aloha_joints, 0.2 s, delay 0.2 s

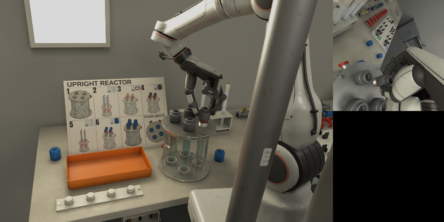R joints -28 11 105 -68 119 67, 439 86 247, -37 -6 -93, 13 -99 1, 33, tips 21 38 176, 34 92 178, 9 94 177, -14 61 80, -31 59 72. Torso joints 494. Base. Camera -405 374 642, 89 -16 -42, -15 -99 7
[-0.483, 0.198, 1.833, -1.195, 2.079, 1.177, 0.24, 0.021, 0.038, 0.176, 0.034, 0.092, 0.178, 0.009, 0.094, 0.177, -0.014, 0.061, 0.080, -0.031, 0.059, 0.072, 0.494, 0.000, 0.000, 0.000]

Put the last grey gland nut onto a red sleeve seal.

[-0.483, 0.213, 1.856, -1.164, 2.026, 1.226, 0.13, 0.024, 0.065, 0.168, 0.032, 0.079, 0.174, 0.009, 0.083, 0.173, -0.015, 0.060, 0.080, -0.030, 0.059, 0.072, 0.494, 0.000, 0.000, 0.000]
